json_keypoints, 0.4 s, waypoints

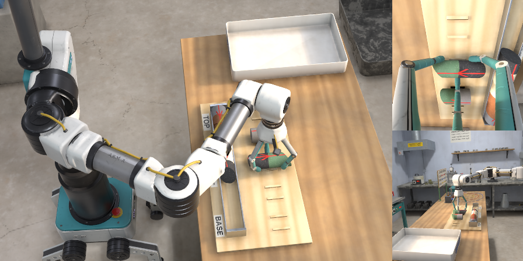R 644 -142 841, 1 -1 -100, -89 46 -1, 67, tips 0 -45 199, 36 19 200, -29 17 200. Camera 470 -1030 2228, -3 59 -80, 100 -3 -6
{"arm": {"points": [643.0, -141.6, 960.6, 682.5, -162.0, 841.0, 605.3, -122.5, 840.2], "thumb": [0.0, -44.9, 199.3], "index": [35.8, 18.7, 199.6], "middle": [-29.3, 16.8, 199.6]}}

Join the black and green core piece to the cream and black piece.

{"arm": {"points": [643.0, -141.6, 962.6, 671.1, -156.2, 842.9, 616.7, -128.3, 842.3], "thumb": [0.0, -25.0, 196.3], "index": [10.5, 7.5, 194.5], "middle": [-4.2, 2.3, 192.3]}}
